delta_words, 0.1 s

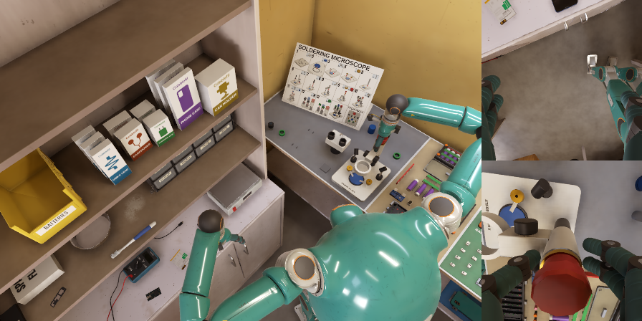R 463 1179 818, -1 100 0, 58 1 81, 46, tips 0 -32 145, 12 31 147, -12 31 146. L -168 1146 387, 0 100 0, 94 0 33, 126, tips 0 75 145, 12 -74 147, -12 -74 147. Base. Camera 1350, -8 84 54, 100 9 0

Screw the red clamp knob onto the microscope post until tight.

R up 1 ccw 1 open 1t500500500i500500500m500499500
